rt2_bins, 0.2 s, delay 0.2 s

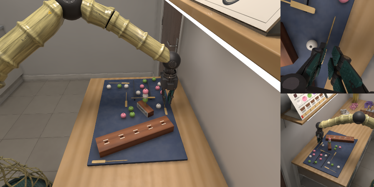R 593 -854 77, 0 0 -100, 32 -95 0, 16. Base. Camera -141 -918 647, 77 23 -59, 29 -96 0

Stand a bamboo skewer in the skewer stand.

0 125 128 109 128 128 128 217 128 128 128
